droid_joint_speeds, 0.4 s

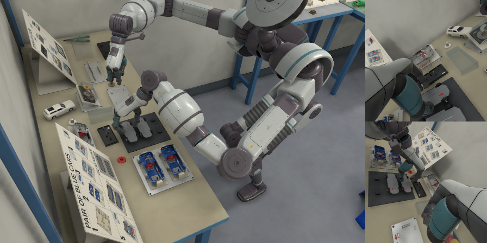R joints 124 61 -79 106 93 -63 -1, 760 -239 143, -1 0 -100, 70 71 0, 0, tips 30 55 100, 26 60 154, 8 55 93. L joints 99 22 -59 105 34 -100 61, 791 -29 61, 0 1 -100, -100 -2 0, 39, tips 21 -28 153, 30 -87 154, 6 -87 154. Torso joints 288. Base. Camera 1028 878 998, -35 -62 -70, -90 44 5

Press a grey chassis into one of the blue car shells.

[0.00, 0.00, 0.00, 0.00, 0.00, 0.00, 0.00, 1.00, 0.000, 0.000, 0.000, 0.000, 0.000, 0.000, 0.000, 0.000, 0.000, -0.05, 0.01, -0.01, 0.01, -0.05, 0.05, 0.01, 0.67, 0.000, 0.000, 0.000, 0.000, 0.000, 0.000, 0.000, 0.000, 0.000, 0.000, 0.000, 0.000, 0.000]
